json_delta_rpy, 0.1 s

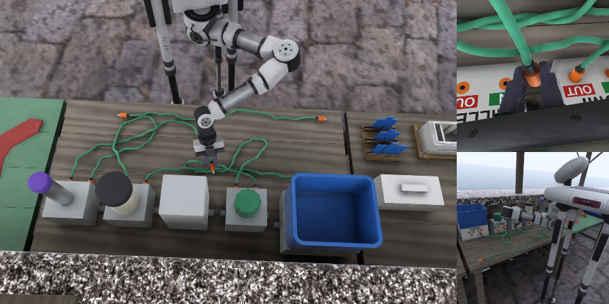R 714 -87 893, 50 -2 -86, 5 100 1, 17. Base. Camera 1189 -168 2139, -38 12 -92, 26 97 2

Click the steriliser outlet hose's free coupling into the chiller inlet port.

{"arm": {"position": {"x": 0.1, "y": -9.4, "z": -9.2}, "rotation": {"roll": 0.0, "pitch": 0.0, "yaw": -3.5}, "grip": 0.00}}
